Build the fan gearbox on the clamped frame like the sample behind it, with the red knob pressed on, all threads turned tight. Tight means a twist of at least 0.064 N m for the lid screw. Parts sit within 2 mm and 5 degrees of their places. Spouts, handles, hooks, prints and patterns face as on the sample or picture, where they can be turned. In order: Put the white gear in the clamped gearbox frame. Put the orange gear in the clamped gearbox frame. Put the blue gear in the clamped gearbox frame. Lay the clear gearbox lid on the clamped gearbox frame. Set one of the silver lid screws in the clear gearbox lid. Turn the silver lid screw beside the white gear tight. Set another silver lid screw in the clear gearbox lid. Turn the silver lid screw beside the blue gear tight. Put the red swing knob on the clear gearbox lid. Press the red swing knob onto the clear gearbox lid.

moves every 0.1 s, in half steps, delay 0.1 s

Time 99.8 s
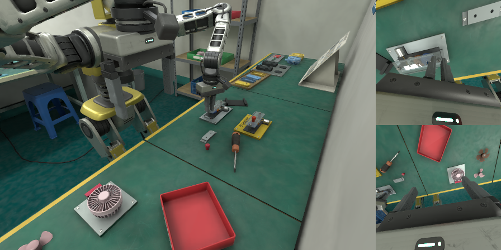C534 R483545336500600500439500421110e415513333 L525609441500600500422500437013e541523504

L500500500500388500500e499498497
L500500500500388500500
L500500500500388500500
L500500500500388500500e500500496
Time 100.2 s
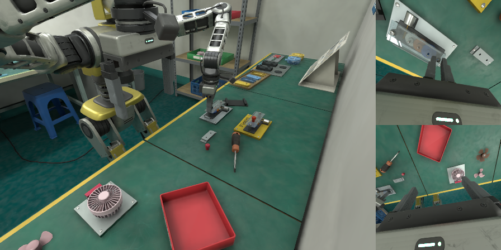C534 R483545336500600500439500421110e415514333 L525609441500600500506500400013e541523504

L500500500500388500500
L498500499500388500500
L500500500499388502500e499500502
L502500501500388500500
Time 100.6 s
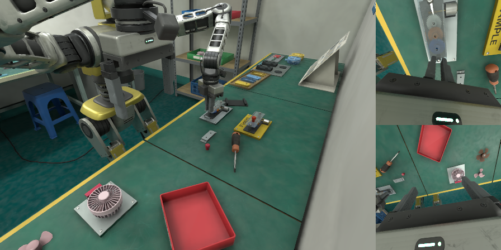C534 R483545336500600500439500421110e415513333 L525609441500600500571500430013e541523504

L500500500500388500500
L500500500500388500500e500498500
L500500500500388500500
L500500500500388500500
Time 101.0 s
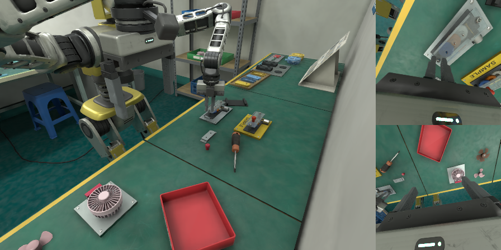C534 R483545336500600500439500421110e415513333 L525609441500600500599500517013e541523504

L500500500500388500500e500498500
L502500501500388500500
L500500500500388500500
L500500500500388500500e499498497
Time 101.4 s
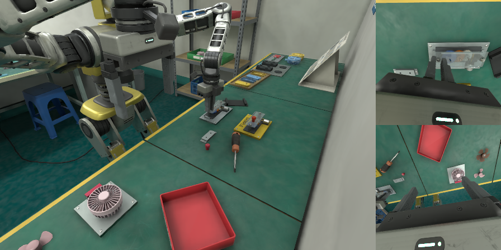C534 R483545336500600500439500421110e415513333 L525609441500600500553500585013e541523504

L500500500500388500500
L498500499500388500500
L500500500500388500500e499498497
L500500500500388500500
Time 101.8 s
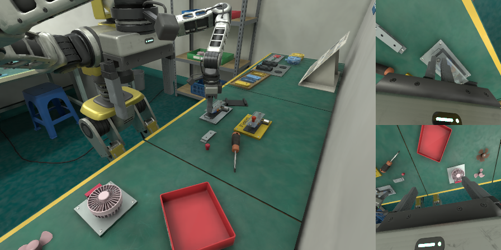C534 R483545336500600500439500421110e415513333 L525609441500600500482500598013e541523504

L500500500500388500500
L500500500500392500500e499498497
L500500500500418500500
L500500500500448500500
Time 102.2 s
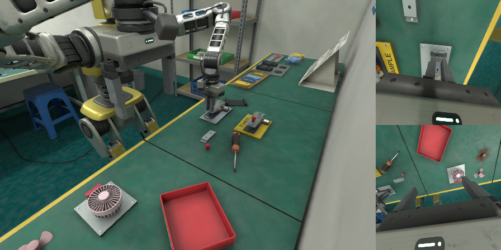C534 R483545336500600500439500421110e415514333 L525609440500600499420501559014e540523503

L500500504502474501500
hold
hold
hold
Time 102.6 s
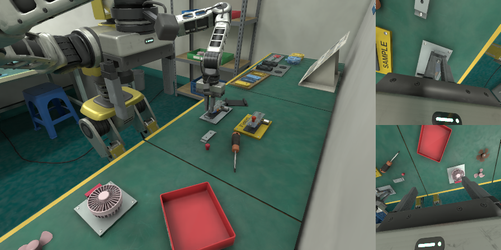C534 R483545336500600500439500421110e415513333 L525609441500600500413500550013e540523504

L502500501500526500487
L502500501500556500500
L503500504501582498500e499496497
L503500504501602498500
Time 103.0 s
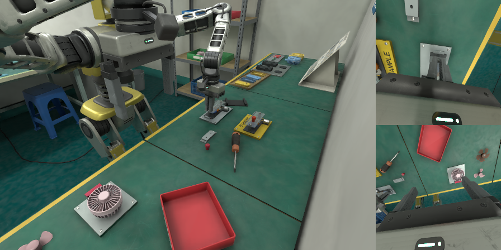C534 R483545336500600500439500421110e415513333 L525609440500600499437500577007e540523504

L503500504501612498500
L503500504501614498500
L503500502501614498500e499496497
L503500502501614498500
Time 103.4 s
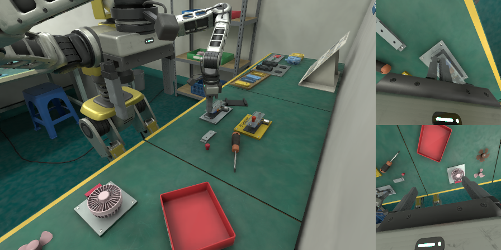C534 R483545336500600500439500421110e415513333 L525609441500600500515500599007e541523504

L503500502501614498500
L503500502500612500500e499496502
L502500501500612500500
L503500499501614498500
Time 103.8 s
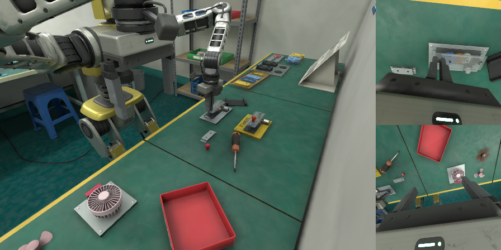C534 R483545336500600500439500421110e415514333 L525609441500600500584500554007e540523504

L503500499501614498500
L503500499498612499500e499498497
L500500500498612499500
L500500500500612500500
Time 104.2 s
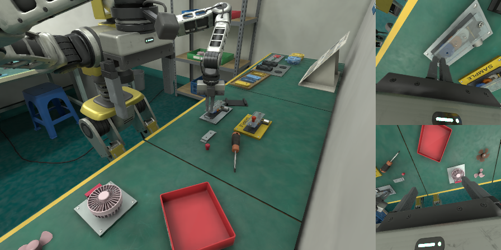C534 R483545336500600500439500421110e415513333 L525610441500600500596500473007e541523504

L500500500500612500500
L500500500500612500500e498496499
L500500500500612500500
L500500500500612500500
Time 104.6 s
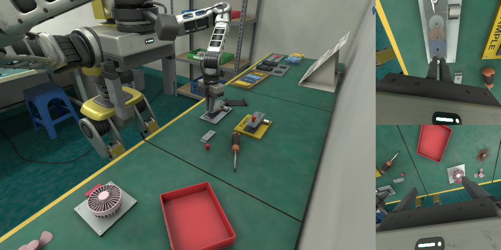C534 R483545336500600500439500421110e415514333 L526610441500600500534499406007e540523504

L499500502502612501500
L499500502500612500500e499498497
L499500502500612500500
L499500502503612499500
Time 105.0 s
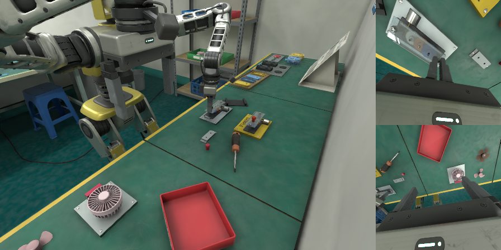C534 R483545336500600500439500421110e415513333 L526610440500600499452499412007e540523504

L498500503503612499500
L498500503500612500500e499496502
L500500504500612500500
L500500504503608499500
